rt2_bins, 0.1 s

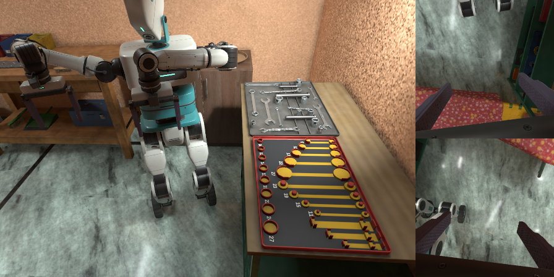R 299 -411 259, 0 0 -100, 0 -100 0, 128. L 437 -54 238, 0 0 -100, 0 100 0, 128. Base. Camera 1213 -30 787, -77 15 -63, 23 97 -5

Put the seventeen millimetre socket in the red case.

0 128 128 128 128 128 128 0 128 128 128 128 128 128 0 150 128 136
